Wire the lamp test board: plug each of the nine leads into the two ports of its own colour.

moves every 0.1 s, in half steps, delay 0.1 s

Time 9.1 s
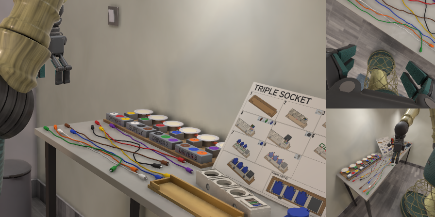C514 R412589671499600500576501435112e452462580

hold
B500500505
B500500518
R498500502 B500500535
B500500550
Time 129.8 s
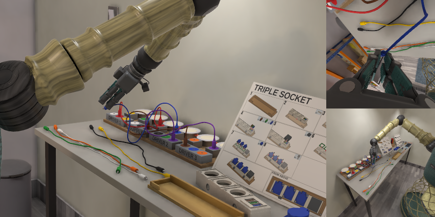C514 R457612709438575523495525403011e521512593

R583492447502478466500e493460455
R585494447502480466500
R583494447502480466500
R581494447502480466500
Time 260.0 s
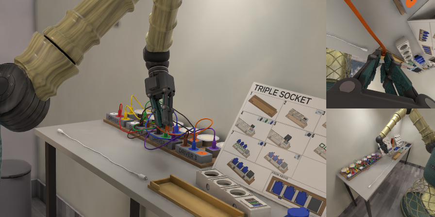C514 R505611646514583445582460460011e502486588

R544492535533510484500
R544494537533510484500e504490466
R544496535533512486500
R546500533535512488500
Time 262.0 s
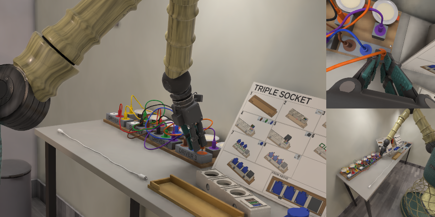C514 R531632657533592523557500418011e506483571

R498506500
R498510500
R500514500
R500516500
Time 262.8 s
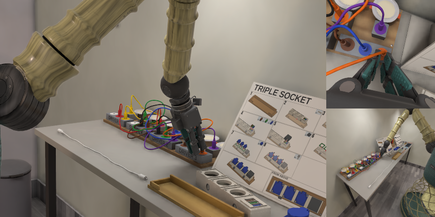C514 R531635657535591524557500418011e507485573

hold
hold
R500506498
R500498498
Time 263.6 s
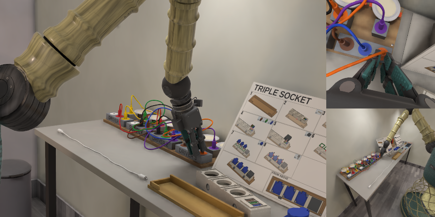C514 R531636657533592523557500418011e507485574

R498496500500500500516
hold
hold
hold
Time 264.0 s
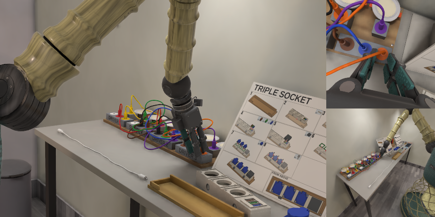C514 R531635657533592523557500418028e507485574

R498500498
R494498496
R488494493
R483490489
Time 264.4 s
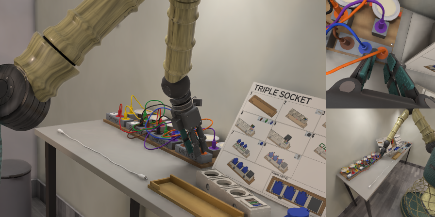C514 R531635657533592523557500418028e507484573

R475486483
R467482478
R463476476496498500500
R461470474488496499500e466468492
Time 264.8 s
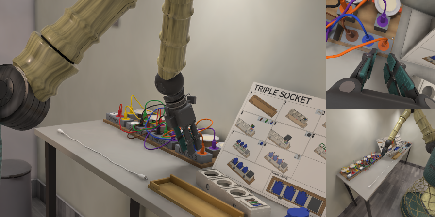C514 R525632653533592523557500418028e505481570

R461462474480492499500e458464498
R465456478470488498500e458466500
R469452478464486498500e468474498
R471450480464484500500e478482493
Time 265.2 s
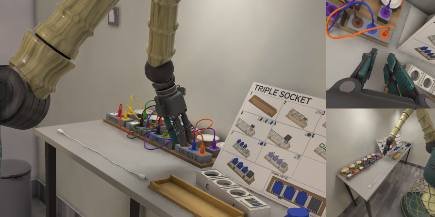C514 R517623647534594509563485423028e496474569

R471450478464484500500e482486495
R467454476464484500500e482488501
R465458474464484500500e479488509
R464464472464484502500e477488515
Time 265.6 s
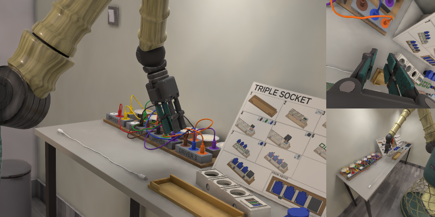C514 R511613642534593489571467438028e492470567

R462468470464484502500e477490519
R460472468464482502500e477490523
R460476468464482502500e477492525
R460480468464482504500e476494529
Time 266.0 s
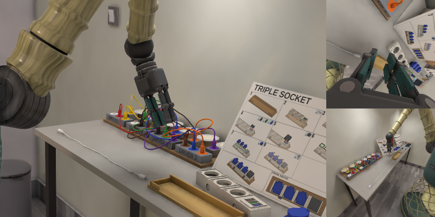C514 R503607635536588470578454458028e486467570

R460484466464482504500e478496531
R458488466466482504500e480496533
R458498466466480504500e482500539
R462508470466480506500
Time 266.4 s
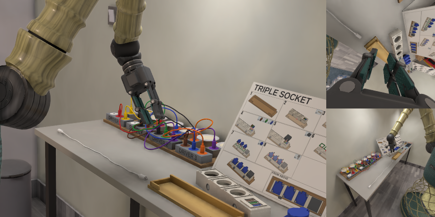C514 R494604627540579454583448482028e481466576

R467522474466482506500
R475536481467482508500
R483544487467480508500e505538578
R490550493467480508500
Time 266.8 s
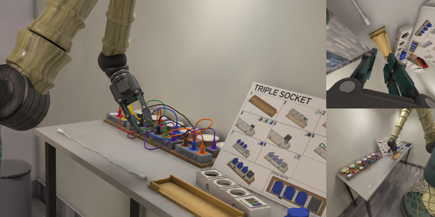C514 R487609622544568442587451508028e479469589

R496554498469480510500
R498554502469480512500
R500554504469480512500e512560577
R502554504471480512500e514562573
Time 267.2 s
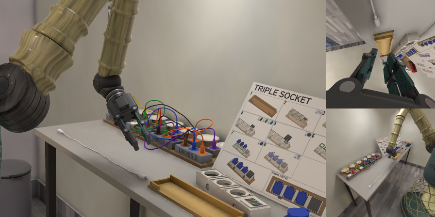C514 R487621622549556434587462532028e480480607

R506552504471480512500e510562567
R504550506471480514500e509560561
R502544506473480516500
R504534506473480516500
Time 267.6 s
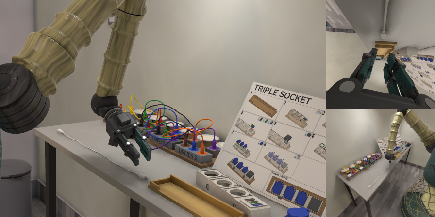C514 R488632623554546430583481552028e482493622

R504524504475482515500
R502516504481488513500
R502508504489492509500
R500502500496496504500
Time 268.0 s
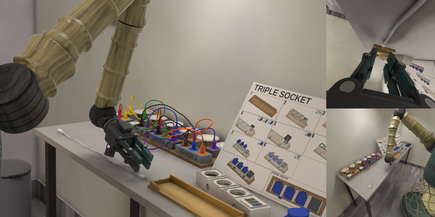C514 R488637624557541429578499562028e482502630

Re506502498
hold
R500500500
R498506500500500500491
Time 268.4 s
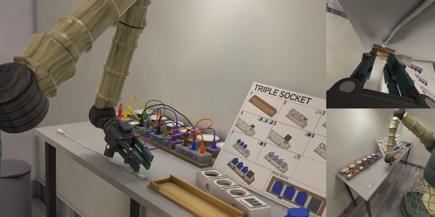C514 R488637624558540429577500563028e483502630

R496514498
R496520498
R498522498
R498520500
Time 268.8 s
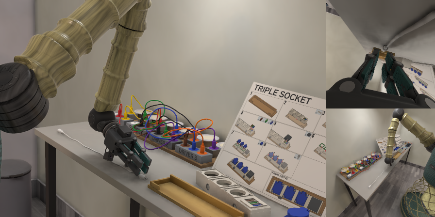C514 R488641624558540429577500563019e483505632

R500514500
R500508500
hold
hold
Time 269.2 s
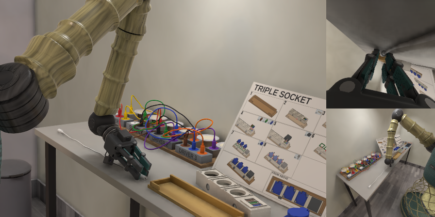C514 R488643624558540429577500563018e483507634

R500502500500500500481
hold
hold
R500500502
hold
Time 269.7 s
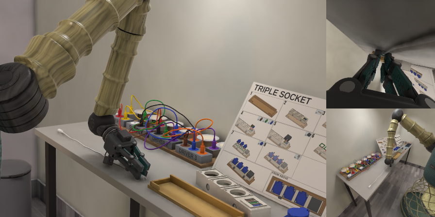C514 R488644624558540429577500563011e483507634

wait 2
R500494500e504496492
R500484500502500500500e505486484
R500468500508504498500e506468470
R500452502514510499500e507450452
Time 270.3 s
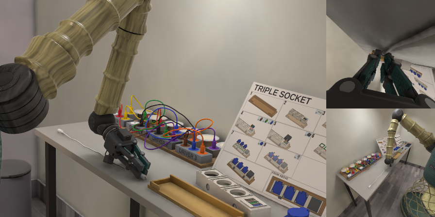C514 R488642624558541429577500563011e484506633

R499434510520516497500e510432432
R499422520526520496500e509426418
R496420538528522496500e505430420
R495428554528524496500e498444434
